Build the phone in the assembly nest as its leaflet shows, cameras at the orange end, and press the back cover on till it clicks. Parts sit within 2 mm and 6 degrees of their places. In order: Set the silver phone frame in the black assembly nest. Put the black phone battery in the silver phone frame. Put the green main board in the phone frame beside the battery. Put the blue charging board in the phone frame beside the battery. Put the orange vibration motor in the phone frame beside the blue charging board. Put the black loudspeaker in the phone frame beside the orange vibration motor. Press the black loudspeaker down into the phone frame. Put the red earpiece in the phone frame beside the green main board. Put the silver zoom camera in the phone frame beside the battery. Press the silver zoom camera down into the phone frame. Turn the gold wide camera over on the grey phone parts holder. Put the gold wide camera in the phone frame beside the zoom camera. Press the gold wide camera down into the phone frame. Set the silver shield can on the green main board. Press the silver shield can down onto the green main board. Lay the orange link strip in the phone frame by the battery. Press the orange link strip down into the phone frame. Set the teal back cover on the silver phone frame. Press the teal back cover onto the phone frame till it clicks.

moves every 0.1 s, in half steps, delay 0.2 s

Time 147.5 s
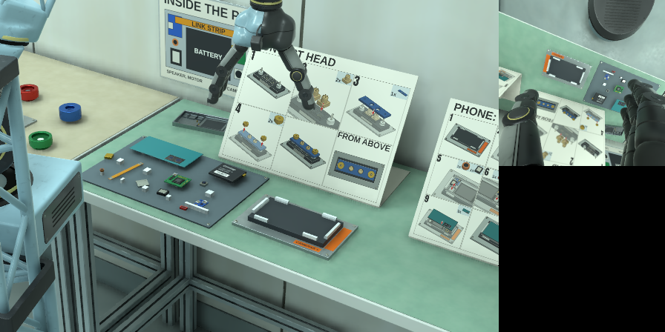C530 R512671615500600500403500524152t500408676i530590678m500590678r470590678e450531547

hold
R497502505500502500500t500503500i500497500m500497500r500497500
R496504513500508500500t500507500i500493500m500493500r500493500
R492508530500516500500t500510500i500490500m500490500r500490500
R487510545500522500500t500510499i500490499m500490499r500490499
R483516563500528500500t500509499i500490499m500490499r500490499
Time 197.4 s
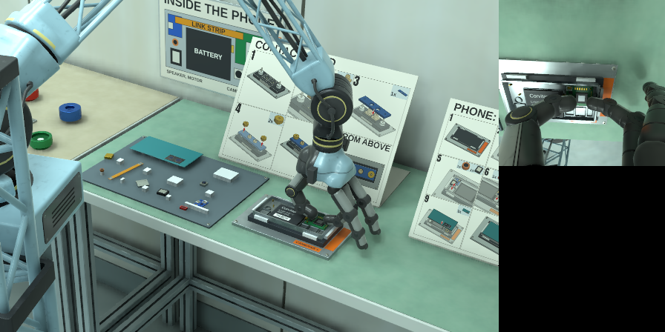C530 R544740609500600501585501447015t500479658i530610667m500518660r470610668e471581606

hold
Rr500504497
Rm500501500
hold
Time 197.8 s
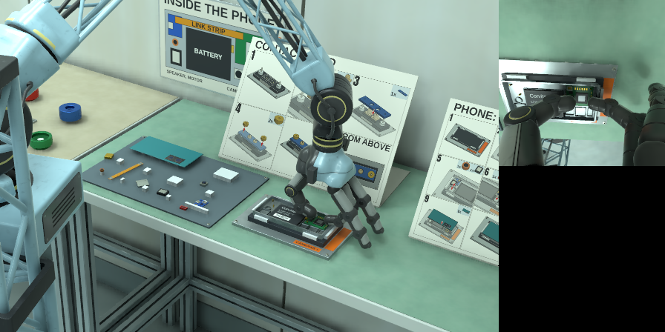C530 R544740609500600501585501447019t500478658i530618663m500520660r470617663e471581606

Rm500501500
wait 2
R500498500
R500492500
R500484500i500501499r500501499
R496478500500498500500i500504497r500504497
R484478506500490500500i500505496r500505496
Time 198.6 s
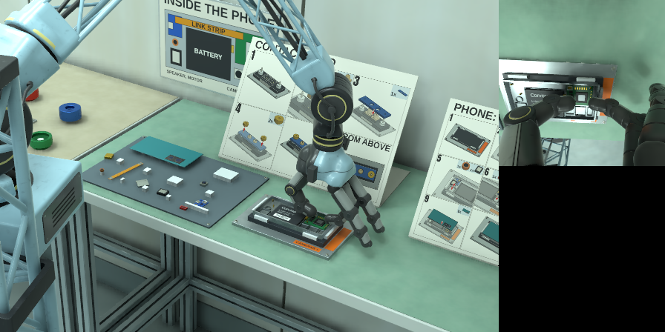C530 R544739609500600501585501447020t500477658i530618662m500521660r470618662e471580606

R470482512500478500500t500502500i500506495m500498500r500506495
R456486519501462498500t500505500m500495500
R448490520502446496500i500502498
R446492521504434495500t500504500m500495500
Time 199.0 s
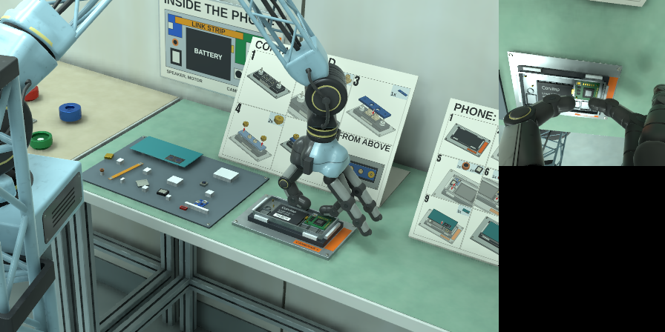C530 R541735611500600501589501454020t500478658i530623659m500521660r470622659e468576605

R444496520505426498500t500501499i500498502m500498499r500498502
R444498520505424498500t500499500i500501500m500499500r500501500
R446498521504422500500m500499500
R445498522504422500500t500500499i500498502m500497499r500498502
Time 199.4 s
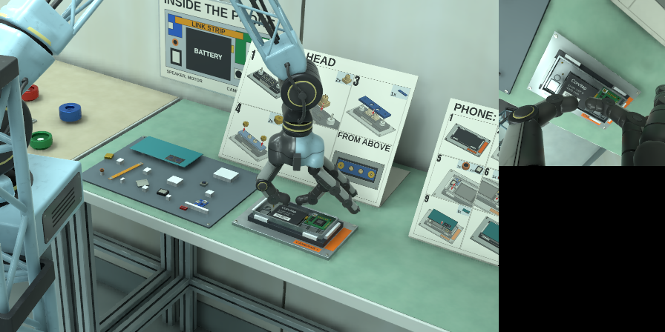C530 R529734615501600504600499505010t500482658i530624657m500515660r470624657e466568599

R445498522506424501500t500501500i500499500m500499500r500499500
R446500521505424503500m500499499
R446498521505422503500t500502501i500502498m500501501r500502498
R445500522505422504500i500505496r500505496
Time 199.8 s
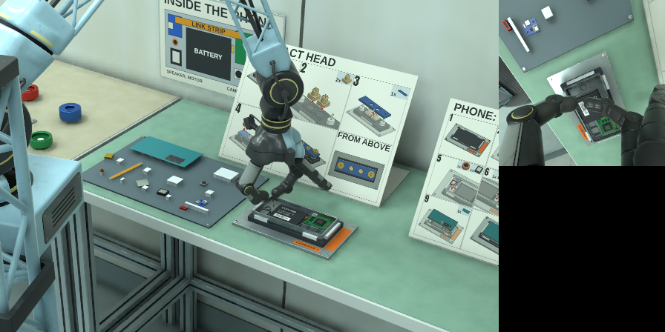C530 R517733620498600508582497558008t500482657i530622660m500514659r470622659e468563591

R445500522505424504500t500501500i500505496r500505496
R448502521505424504500
R445502522504424506500
R447504523502424505500
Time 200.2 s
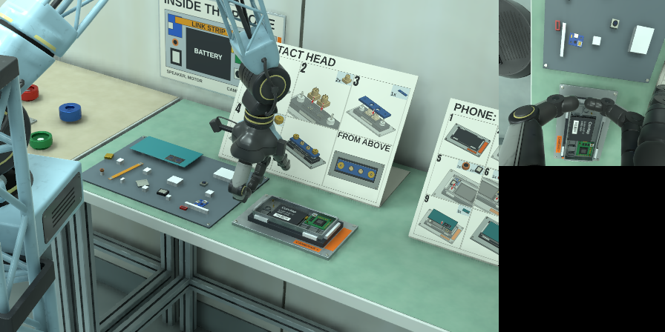C530 R505733625491599508538496593008t500483658i530624657m500514660r470624657e471561586

R447506523502424505500e502510510
R447510523501422507500
R447512523499422506500
R453516520499424506500
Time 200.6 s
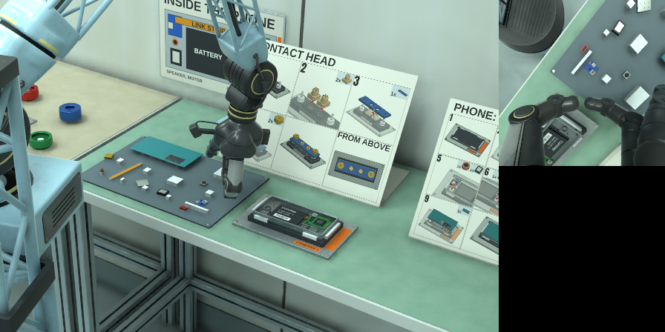C530 R494734629484599502482495598008t500483658i530623658m500514660r470623658e472562586

R461518517499426506500
R474520512498436504500
R485518508498450504500
R491514505499470502500
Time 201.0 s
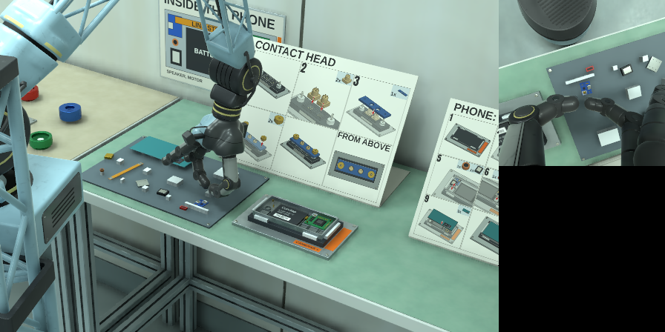C530 R485738633481598492433493574008t500483658i530623658m500514660r470623658e473566590

R497508501499484502500
R499504502
R499500502500498500500
R500500500
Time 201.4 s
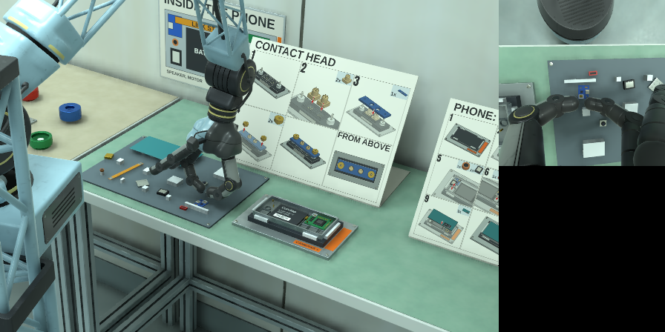C530 R483740634482598487419493559008t500483658i530623658m500514660r470623658e474570593

hold
hold
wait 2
R500508500
R500516500
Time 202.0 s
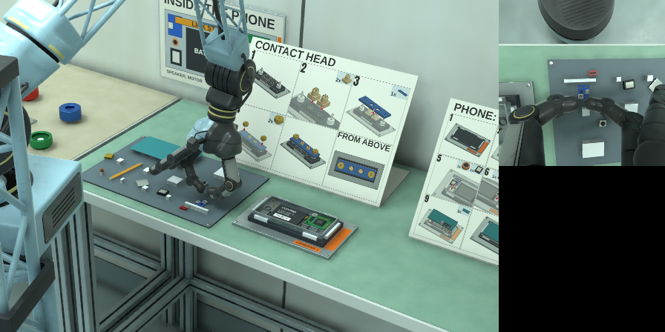C530 R483740634482598487419493559008t500483658i530623658m500514660r470623658e474570593

R500520500
R500518500
R500514500
R500510500
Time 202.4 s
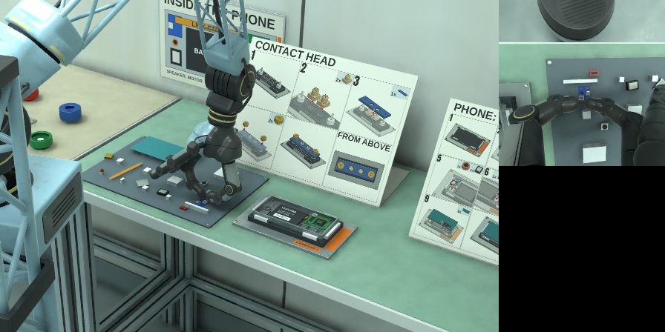C530 R483744634482598487419493559008t500483658i530623658m500514660r470623658e475572594

hold
R500502500r500502498
R500502500
Rt500502500m500498500r500501499
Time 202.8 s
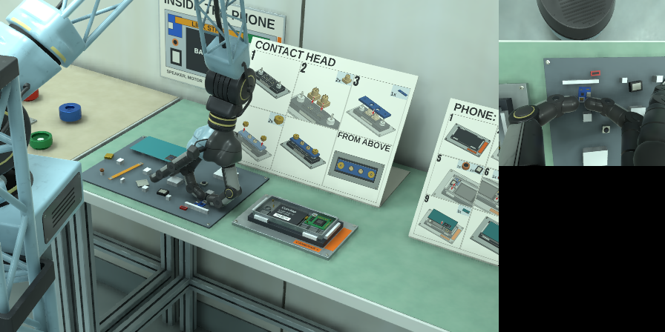C530 R483745634482598488419492559008t500483658i530623658m500514660r470624658e476574595

Rt500505500m500495500
Rm500495500
Rt500505500m500495500
Rt500500499m500498499
Rt500501498i500499501m500496497r500498501
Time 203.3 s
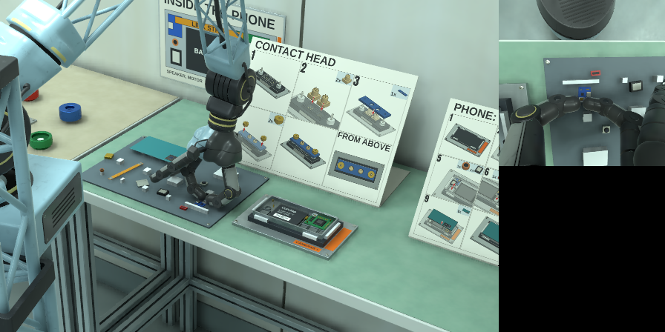C530 R483745634482598488419492559002t500486658i530623658m500512661r470624658e476574595

Ri500497503r500496503
Rt500502499i500495504m500496498r500495504
Rr500495504
Ri500497503
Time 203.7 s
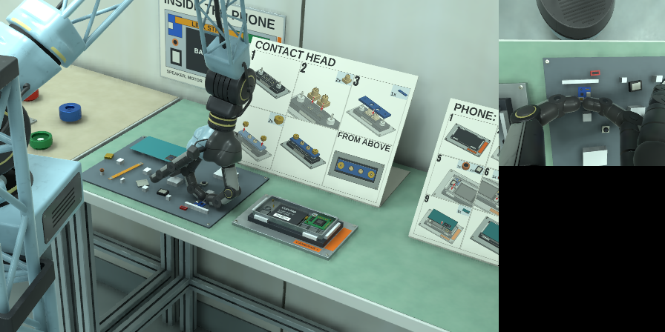C530 R483745634482598488419492558002t500485658i530621660m500511660r470622659e476574595

R502498496i500495503
R502490496
R504476497i500499501r500497502
R507462499
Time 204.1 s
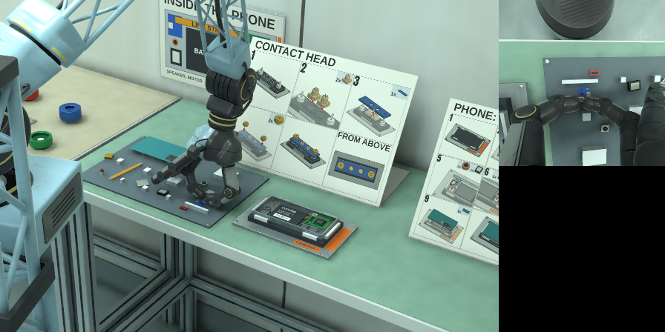C530 R483745634481598489419491558002t500486658i530615665m500511661r470619662e477573594

R523452498
R543450494498498499500
R571462490498496499500
R593476487500496500500
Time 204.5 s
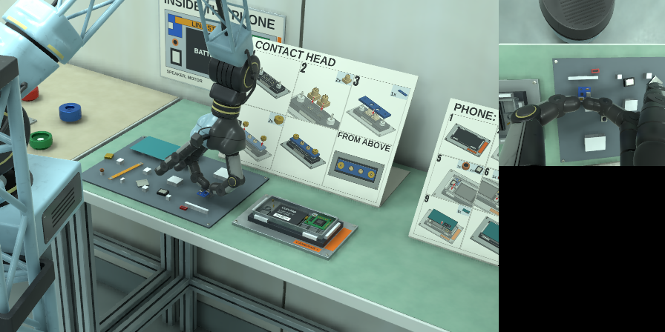C530 R485738634482598488419493558002t500486658i530615665m500511661r470611668e474569591

R604488486500496500500
R603496485500496500500
R590504488498494499500e533528491
R578508491e529528496
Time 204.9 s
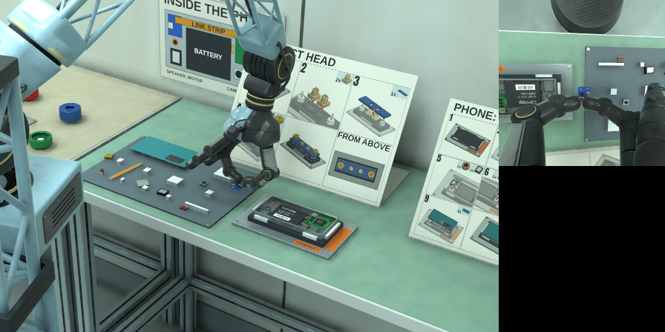C530 R506732631483598487417493556002t500486658i530616664m500511661r470611668e480568585

R559514493500496500500e525526499
R543516494e521524499
R523514498501498498500e513516502
R511510501
